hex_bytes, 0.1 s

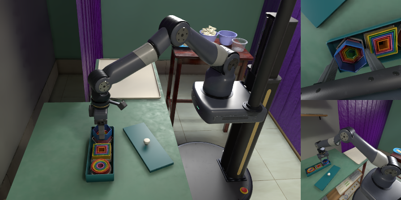R -151 694 801, -1 100 1, 11 1 -99, 64. Base. Camera 754, 3 56 83, 100 -6 0

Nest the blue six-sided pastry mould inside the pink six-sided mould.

80080181F8008008006FD800800800
